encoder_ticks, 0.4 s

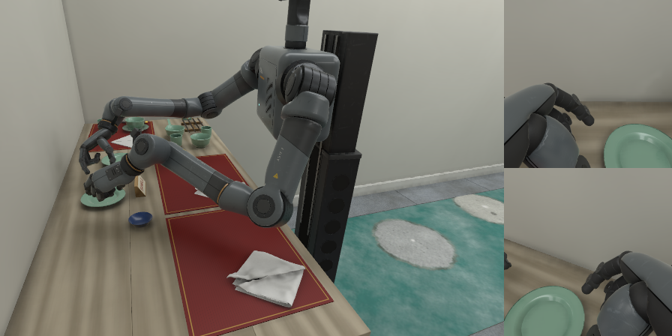R joints 39 32 -30 80 71 -60 19, 662 -85 861, -25 52 -82, 94 34 -7, 41, tips 17 7 123, 27 85 125, 6 44 75, -13 40 66. L joints 17 27 -37 108 3 -64 90, 608 74 859, 24 -52 -82, -89 -46 3, 40, tips 17 -8 124, 27 -85 125, 6 -44 75, -13 -40 67. Torso joints 637. Base. Camera 357 927 1319, -19 -89 -42, -98 19 5
2492,2416,1707,2954,2852,1368,2259,41,17,7,123,27,85,125,6,44,75,-13,40,66,2239,2352,1631,3273,2087,1323,3072,40,17,-8,124,27,-85,125,6,-44,75,-13,-40,67,637,0,0,2048

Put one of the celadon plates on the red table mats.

2503,2398,1720,2905,2876,1379,2248,41,17,7,123,27,85,125,6,44,75,-13,40,67,2237,2325,1625,3263,2070,1319,3124,40,17,-8,124,27,-86,125,6,-44,75,-13,-40,66,637,0,0,2048
